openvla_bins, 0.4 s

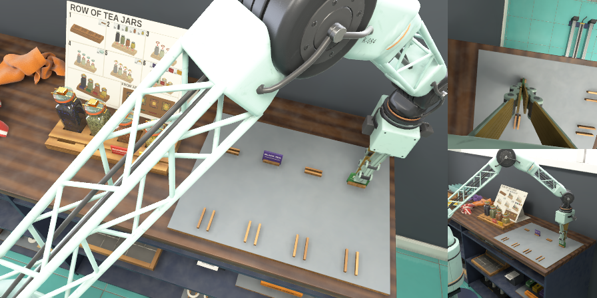R 384 72 953, -4 62 78, -28 75 -60, 3. Base. Camera 1656, 4 -62 -78

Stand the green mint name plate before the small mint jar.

125 116 112 128 128 128 0 128 128 128
